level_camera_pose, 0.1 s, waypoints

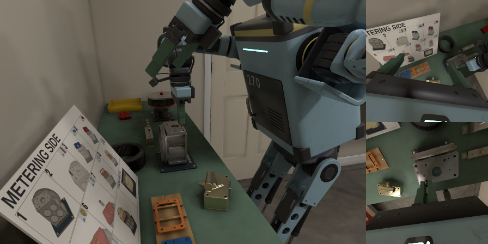R -12 267 742, 0 100 0, -19 0 98, 5. L -33 54 478, -61 76 23, 36 1 93, 110. Base. Camera 1276, -1 35 94, 100 3 0
R497567435500600500481500598005 L492514369439576523536501593110 B500500500

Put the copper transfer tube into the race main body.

R496569435500600500481500598000
